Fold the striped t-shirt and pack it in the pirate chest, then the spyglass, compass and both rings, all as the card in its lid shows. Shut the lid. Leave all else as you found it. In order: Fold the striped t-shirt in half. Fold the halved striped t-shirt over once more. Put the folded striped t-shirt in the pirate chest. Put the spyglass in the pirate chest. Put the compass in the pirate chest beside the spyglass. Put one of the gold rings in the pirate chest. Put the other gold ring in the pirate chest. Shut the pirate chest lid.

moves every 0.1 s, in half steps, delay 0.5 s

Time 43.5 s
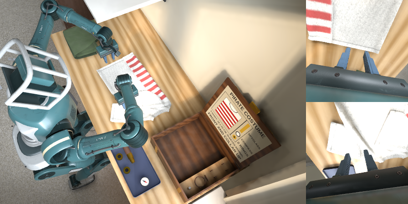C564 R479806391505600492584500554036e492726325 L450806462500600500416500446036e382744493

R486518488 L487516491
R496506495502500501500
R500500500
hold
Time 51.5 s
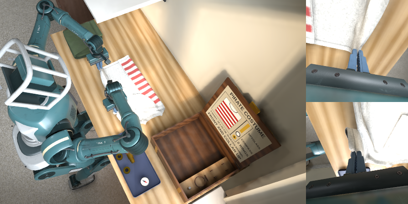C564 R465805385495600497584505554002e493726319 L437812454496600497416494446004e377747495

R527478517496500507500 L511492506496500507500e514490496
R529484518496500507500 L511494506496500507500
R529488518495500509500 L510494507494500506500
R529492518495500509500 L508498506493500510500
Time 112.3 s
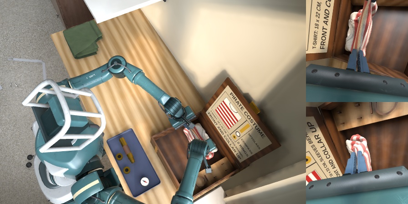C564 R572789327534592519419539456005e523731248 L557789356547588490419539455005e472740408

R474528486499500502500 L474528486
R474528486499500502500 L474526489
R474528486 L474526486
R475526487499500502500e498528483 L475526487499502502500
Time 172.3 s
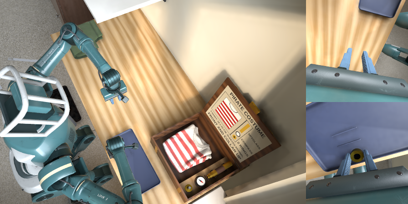C564 R471820327500600500540500408034e494747258 L467785388500600500412500452028e418731445

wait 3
R499482502
R503462504
R509446505500502500500
R515442501500506500500e487476486
R529446493500510500500e482482474
R542456484502516501500e476494464
R557464474501518503500
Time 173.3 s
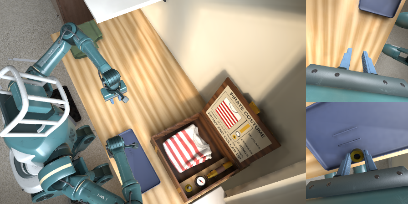C564 R471818328500600500540500408033e494746258 L467785388500600500412500452028e418731445

R568468466499518502500
R575470461498518499500
R577474457498518499500
R575480461500518500500
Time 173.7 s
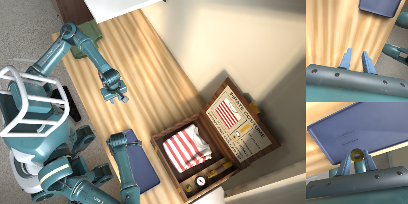C564 R476806327500600500535500406033e491742254 L467785388500600500412500452028e418731445

R572482464501518498500
R568484462499518497500
R568484462498518499500
R565486462500518500500e494498494
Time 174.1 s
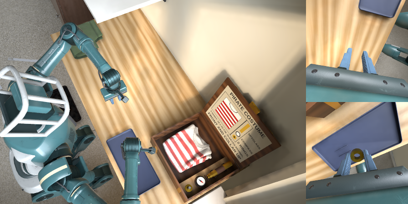C564 R491800320499600500522500402033e486744245 L467785388500600500412500452028e418731445

R565486462500518500500
R566486461498518499500
R568490462498518499500
R568490462499518497500
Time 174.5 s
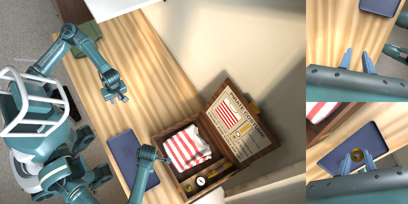C564 R506796312500600500508500400033e482747241 L467785388500600500412500452028e418731445

R567492463501518498500
R571496465500518500500
R572500468498516499500
R575504470499514497500
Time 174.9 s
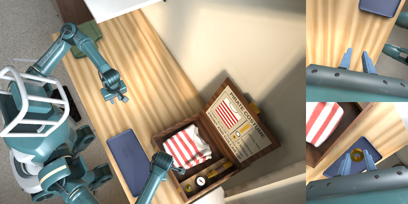C564 R521793304499600500495500400033e482747240 L467785388500600500412500452028e418731445

R579508472501512498500e523486533
R572516475500510500500
R558522481499510497500
R536532488
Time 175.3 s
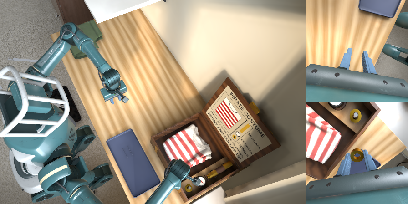C564 R536792296499600500482500402033e484747242 L467785388500600500412500452028e418731445

R520536492
R508524498
hold
R500500500
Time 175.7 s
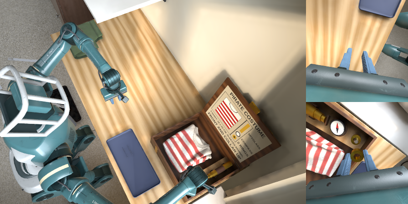C564 R552794291499600500473500404033e488745249 L467785388500600500412500452028e418731445

hold
hold
R500502500
R500506500
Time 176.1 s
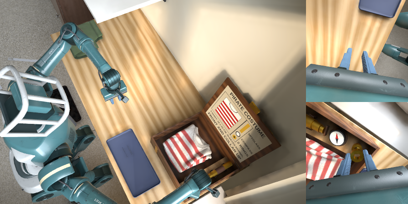C564 R556800290500600500472500404033e490746251 L467785388500600500412500452028e418731445

R500510500
R500512500
R498514499
R498514499
R500510500
R501506503
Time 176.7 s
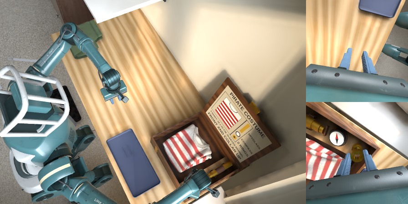C564 R556800290500600500472500404033e490747251 L467785388500600500412500452028e418731445

hold
R500500500
R500500500
hold
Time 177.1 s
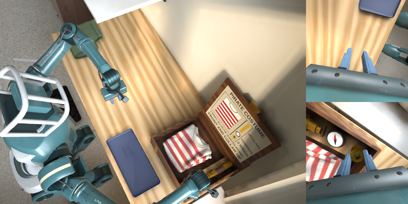C564 R555803289500600500472500404033e490748251 L467785388500600500412500452028e418731445

hold
R500502500
R500504500
R500508500
R500510500
R498512499
R498512499
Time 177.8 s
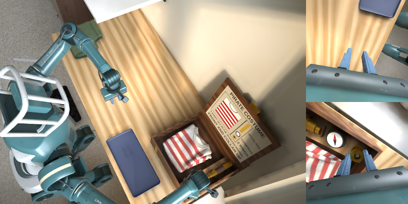C564 R555804290500600500472500404033e490748251 L467785388500600500412500452028e418731445

R500508500
R502506501
hold
hold
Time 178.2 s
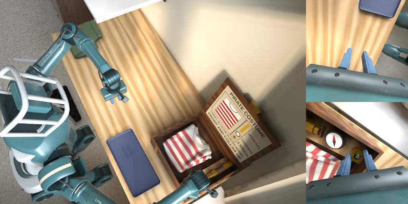C564 R556806290500600500472500404033e490748251 L467785388500600500412500452028e418731445

R500504500500500500510
R500504500500500500505
hold
hold
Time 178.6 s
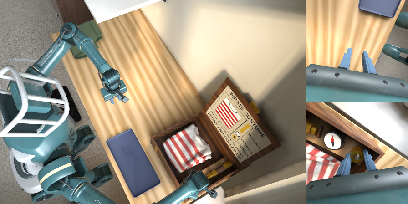C564 R555807290500600500472500404033e491749251 L466785388500600500412500452028e418731445

hold
hold
R500484500500500500493
R500464500
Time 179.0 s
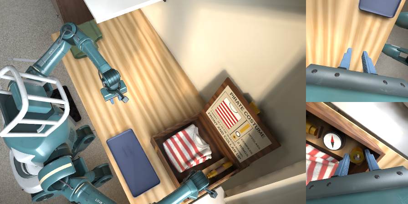C564 R555808290500600500472500404038e491749251 L467785388500600500412500452028e418731445

R498442504500500500504
R497430505500498500508
R502432510500494491500
R507444513499488481503
R509452516497484476500
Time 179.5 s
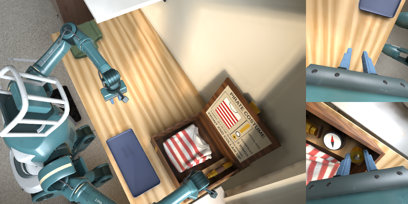C564 R555807290500600500472500404034e490749251 L467785388500600500412500452028e418731445

R513456523496482473504
R517460527497480471500e493482496
R520464531498480474504
R522466535498480474500
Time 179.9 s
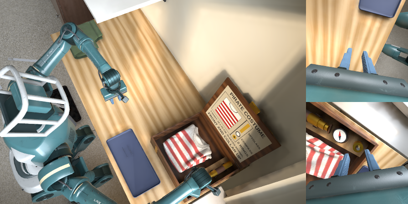C564 R555793291503600500474501404042e490745251 L467785388500600500412500452028e418731445

R523466537499482472503
R522466539497482471500
R523464542497482471504
R525462543497480471500
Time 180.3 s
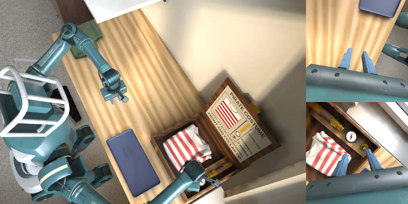C564 R558784295522598500487503401049e488742249 L467785388500600500412500452028e418731445

R527460539499482472500
R525458538502484471500
R525454538506484472500
R527448542509486471500
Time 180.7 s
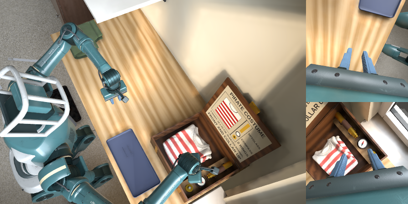C564 R563776303541591503501503400056e487740249 L467785388500600500412500452028e418731445

R529448543509486471504
R531448544507486470500
R533444545507488470500
R535444546509488471500
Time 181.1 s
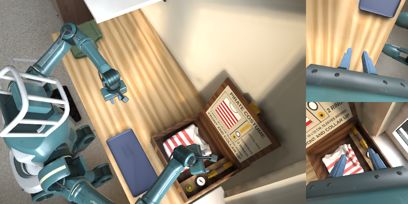C564 R568768312558581509515500401060e488739251 L467785388500600500412500452028e418731445

R535444546509486471500e507490517
R537444545509486471500e507490517
R537444545510486469500
R539448546509488471503
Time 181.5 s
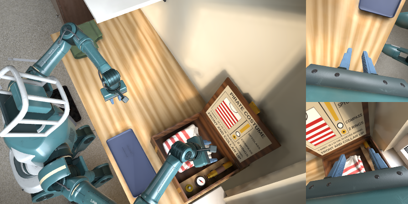C564 R574757321572566521526502404064e488738252 L467785388500600500412500452028e418731445

R540448544509488471500
R544450544510490473500
R548452542511494476500
R552454543511496476500
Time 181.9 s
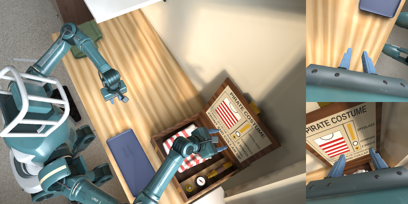C564 R581744331582547533536502407064e490736256 L467785388500600500412500452028e418731445

R553456542511496476500
R546464533510496481500e515494556
R535474523508498486500e509496543
R518484512e505500525
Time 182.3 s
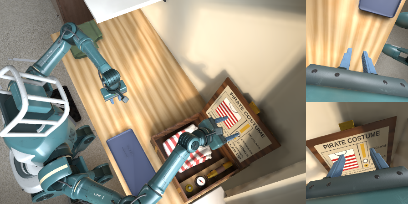C564 R589733341586527543544500410067e493736263 L467785388500600500412500452028e418731445

hold
hold
hold
hold
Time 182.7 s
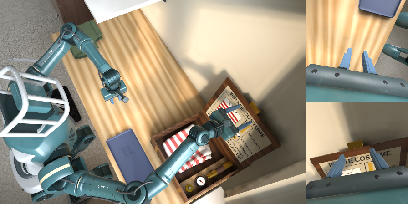C564 R600725350588511547547500412067e497736275 L467785388500600500412500452028e418731445

R504500502
R509500505
R516500508
R520502513
R520502513
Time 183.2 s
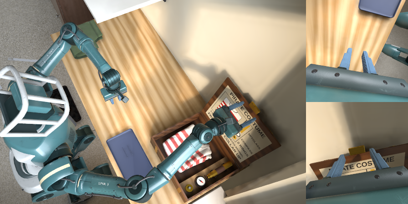C564 R602723352588507547548500412067e498736278 L467785388500600500412500452028e418731445

R520502513500498500497
R521500511
R521500511
R517500511
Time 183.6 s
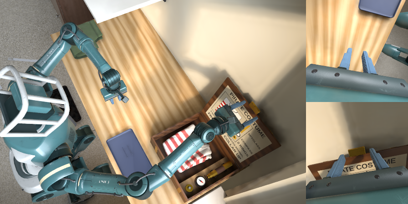C564 R605723353588507547548500412067e498736281 L467785388500600500412500452028e418731445

R512500507
R505500503
hold
hold
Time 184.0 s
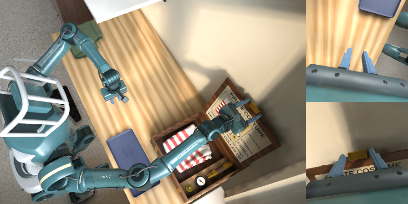C564 R609724356587507548548500412064e499737289 L467785388500600500412500452028e418731445

hold
R500500500500500500497
hold
R500500500500500500497
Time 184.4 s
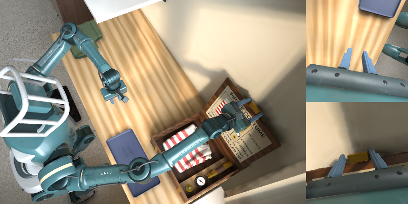C564 R611724357587507548548500412064e500738294 L467785388500600500412500452028e418731445

hold
R500500500500500500497
hold
R500500500500500500497
hold
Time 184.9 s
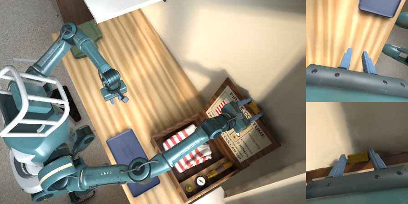C564 R611724357587507548548500412058e500738294 L467785388500600500412500452028e418731445

R499500502500500500497
hold
R498500504500500500497
hold
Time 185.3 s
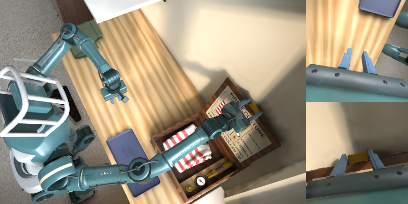C564 R611724357587507548548500412053e500738294 L467785388500600500412500452028e418731445

hold
hold
R492498498
R483496493497500501500
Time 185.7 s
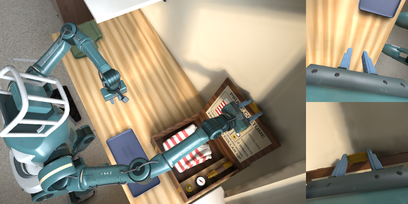C564 R611724357588507548548500412050e500738294 L467785388500600500412500452028e418731445

R472496485495500504500
R463496480496500507500
R458496477496500507500
R458498477496498507500e485482444
R459500478494498506500e483484448
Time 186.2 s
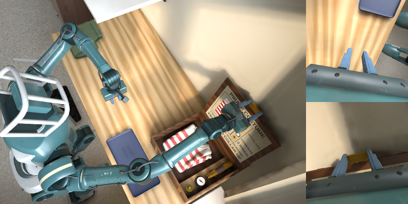C564 R611724357588507548548501412050e500738293 L467785388500600500412500452028e418731445

R459502478494500506500
R459504478494500506500
R459504478496500507500
R459506478495498509500
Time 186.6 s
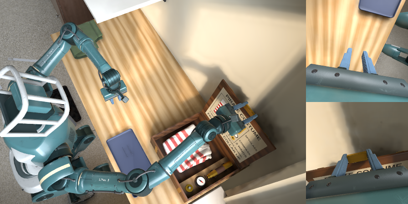C564 R604723353587512547547501412050e498734282 L467785388500600500412500452028e418731445

R459508478494498508500
R459510478494500508500
R459510478495500509500
R461512479493498510500
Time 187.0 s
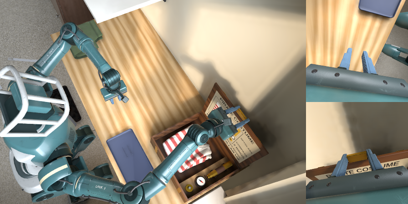C564 R595722348587517547547500412050e495732271 L467785388500600500412500452028e418731445

R461514479493500510500e482496470
R461516479493500510500
R461516479494500511500
R460518481494500511500
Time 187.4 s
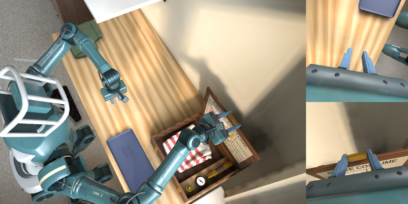C564 R586724343585523546548501412050e492732263 L467785388500600500412500452028e418731445

R460518481494500508500
R462520482494498508500
R462520482493498510500
R462522482494500511500
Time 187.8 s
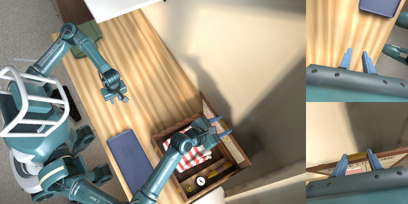C564 R578726338584531545548500412050e488732256 L467785388500600500412500452028e418731445

R464524483495500509500
R464526483495500509500
R464526483493500510500
R465528486493500510500
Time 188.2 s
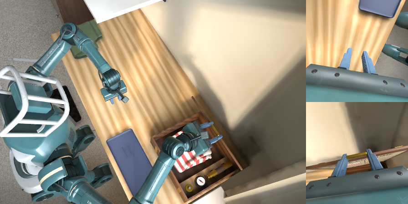C564 R569730333581538544548500412050e485734249 L467785388500600500412500452028e418731445

R466528487494500508500e485506481
R472524489496498507500
R480516494497498505500
R489508499
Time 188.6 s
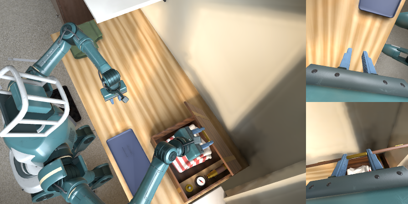C564 R561735329578545543548501412050e482737244 L467785388500600500412500452028e418731445

hold
hold
hold
R496504500497500501500
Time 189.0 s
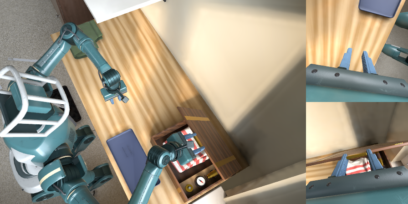C564 R555741325576551541548501412050e479739240 L467785388500600500412500452028e418731445

R488512496496500503500
R480522491497500505500
R474528489496500507500
R473532488494500508500
R473534488494500508500
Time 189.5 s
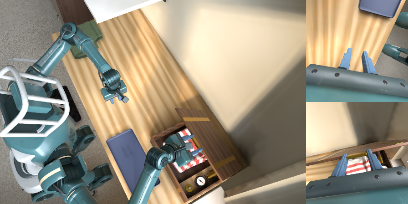C564 R553742324575552541548501412050e479740239 L467785388500600500412500452028e418731445

R473534488495500509500
R474536489495500509500
R476536489494500506500
R476538489494500506500
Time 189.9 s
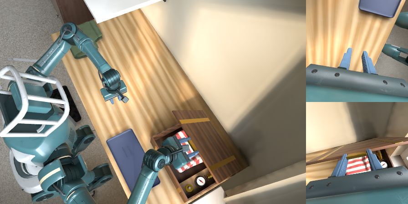C564 R549746322573556540548501412050e477743237 L467785388500600500412500452028e418731445

R478538490495500509500
R478538490495500509500
R480538491496500507500
R480540491496500507500
